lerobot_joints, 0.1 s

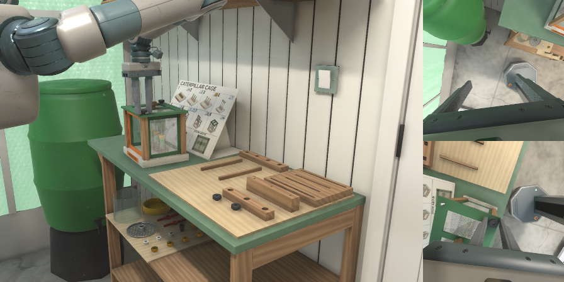R joints 114 33 -115 120 -78 71 7, 507 -135 212, 0 0 -100, -96 28 0, 34. L joints 110 79 -83 128 -70 108 -127, 397 420 338, 0 0 -100, 0 -100 0, 128. Torso joints 783. Base. Camera -484 -1012 456, 83 50 -26, 52 -86 0
{"right_j1.pos": 113.6, "right_j2.pos": 32.9, "right_j3.pos": -114.6, "right_j4.pos": 120.0, "right_j5.pos": -78.0, "right_j6.pos": 70.9, "right_j7.pos": 6.9, "right_grip.pos": 27, "left_j1.pos": 110.0, "left_j2.pos": 78.5, "left_j3.pos": -82.7, "left_j4.pos": 128.0, "left_j5.pos": -69.6, "left_j6.pos": 108.3, "left_j7.pos": -126.9, "left_grip.pos": 100, "t1.pos": 782.9, "forward.pos": 0.0, "left.pos": 0.0, "turn_left.pos": 0.0}

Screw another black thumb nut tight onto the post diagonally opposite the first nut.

{"right_j1.pos": 111.3, "right_j2.pos": 33.7, "right_j3.pos": -111.6, "right_j4.pos": 120.0, "right_j5.pos": -79.1, "right_j6.pos": 73.5, "right_j7.pos": -30.0, "right_grip.pos": 27, "left_j1.pos": 110.0, "left_j2.pos": 78.5, "left_j3.pos": -82.6, "left_j4.pos": 128.0, "left_j5.pos": -69.5, "left_j6.pos": 108.3, "left_j7.pos": -126.9, "left_grip.pos": 100, "t1.pos": 782.6, "forward.pos": 0.0, "left.pos": 0.0, "turn_left.pos": 0.0}
